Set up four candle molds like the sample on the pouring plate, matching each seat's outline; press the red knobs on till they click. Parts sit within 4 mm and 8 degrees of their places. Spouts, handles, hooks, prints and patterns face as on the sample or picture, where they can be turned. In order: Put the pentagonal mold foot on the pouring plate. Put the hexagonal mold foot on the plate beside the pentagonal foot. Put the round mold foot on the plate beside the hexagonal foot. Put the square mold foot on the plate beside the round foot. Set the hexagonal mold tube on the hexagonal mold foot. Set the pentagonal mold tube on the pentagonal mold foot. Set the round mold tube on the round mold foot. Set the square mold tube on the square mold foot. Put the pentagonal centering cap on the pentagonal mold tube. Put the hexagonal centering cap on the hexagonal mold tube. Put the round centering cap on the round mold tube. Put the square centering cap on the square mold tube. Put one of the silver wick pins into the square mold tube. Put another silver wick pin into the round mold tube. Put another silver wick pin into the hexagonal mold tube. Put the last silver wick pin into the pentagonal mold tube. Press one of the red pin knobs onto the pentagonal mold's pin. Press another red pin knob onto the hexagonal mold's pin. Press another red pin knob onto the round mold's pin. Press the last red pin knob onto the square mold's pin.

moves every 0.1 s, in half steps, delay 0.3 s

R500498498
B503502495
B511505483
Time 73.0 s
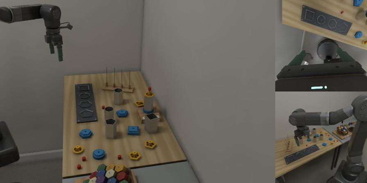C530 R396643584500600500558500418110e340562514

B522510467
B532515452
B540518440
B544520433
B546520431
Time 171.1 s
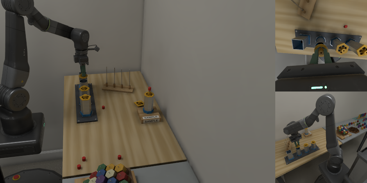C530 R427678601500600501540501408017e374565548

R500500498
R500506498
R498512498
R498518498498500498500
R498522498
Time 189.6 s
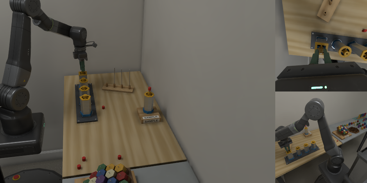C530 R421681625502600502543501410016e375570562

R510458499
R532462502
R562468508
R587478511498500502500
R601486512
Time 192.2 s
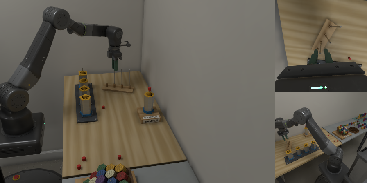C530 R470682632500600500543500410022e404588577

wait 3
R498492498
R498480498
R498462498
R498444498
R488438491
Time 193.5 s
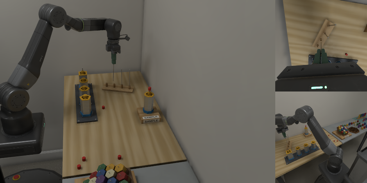C530 R466667629500600500543500410003e397580570

R425448445502500498500
R425450443
R425452443
R425456445500500498500
R431462450
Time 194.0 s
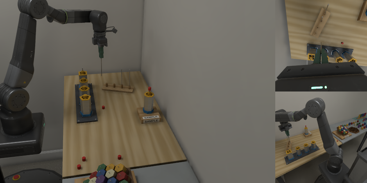C530 R448653616503600502543500410003e380567552

R439472456
R454488467
R471504478500500500500
R485512487
R494514496
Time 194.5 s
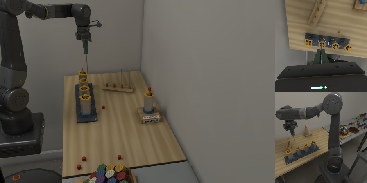C530 R430644603504600502543500410003e366561535

R498508498
R500504498
R500500498
hold
hold
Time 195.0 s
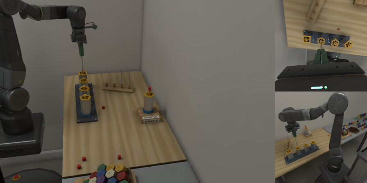C530 R427646601504600502543500410003e365561534

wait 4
R500504498
R498514498
R498522500
R498524500
R500520498
R500516498
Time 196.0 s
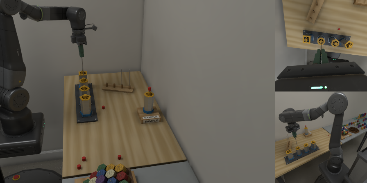C530 R426649601504600502543500410003e366561534

R500512498
hold
hold
hold
hold
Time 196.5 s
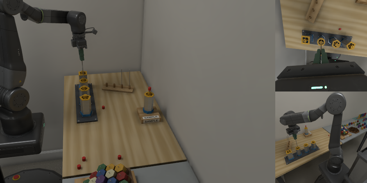C530 R426653601504600502543500410003e366561536

R498510498
R498524498
R500544498
R500562498
R500574498
R500574500
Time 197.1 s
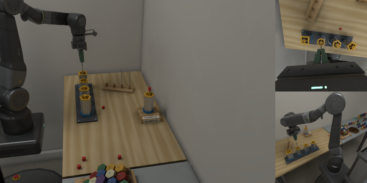C530 R426658601504600502543500410003e367562537

R500564500
R498550498
R498538498
R500530498
R500524498500500502500
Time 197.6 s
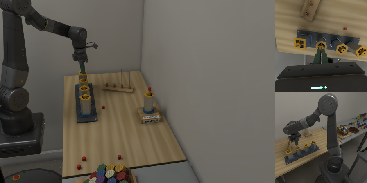C530 R426676601504600502543500410003e372564545

R500520498
R500514498500500500500
R498508498500500500513
R500502498
R500498498
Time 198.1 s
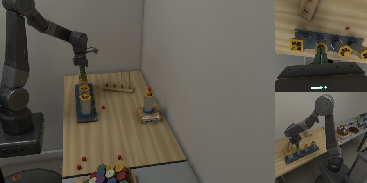C530 R426681601504600502543500410003e374565548

R500496498
hold
hold
hold
hold
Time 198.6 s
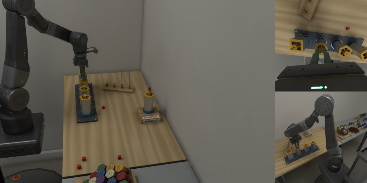C530 R426681601503600502543500410016e374565548

hold
R498492498500500500506
R498478498
R502464500
R510458505
R529460514
R556468527
R580476539500500502500
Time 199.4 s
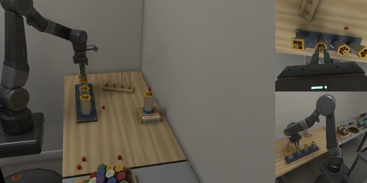C530 R427675601503600502543500410019e372564545

R591484546498500502500
R597488548
R599492548500500502500
R597494548
R597498550500500500500
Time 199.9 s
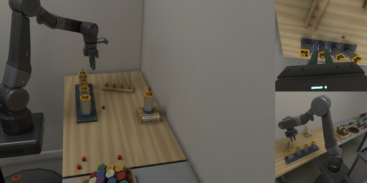C530 R445668611502600501543500410022e384570556

R593500548500500500500
R588506543
R574512534500500500500
R551520525
R529524514500500500500
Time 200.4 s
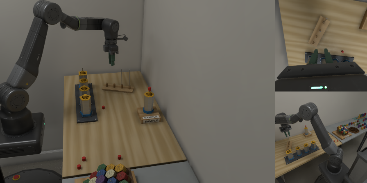C530 R471668624500600500543500410022e403584571

R512522505
R502516500
hold
hold
hold
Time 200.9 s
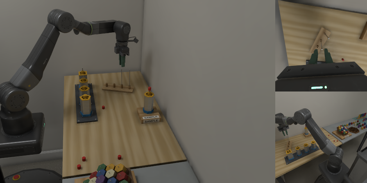C530 R482674629500600500543500410022e409591576

R496504498
R492516496
R492528494
R494532496
R496526498500500500478
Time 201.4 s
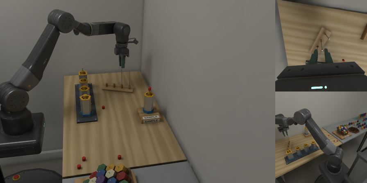C530 R481676629500600500543500410022e409591576

R498514498
R498504496
hold
hold
hold
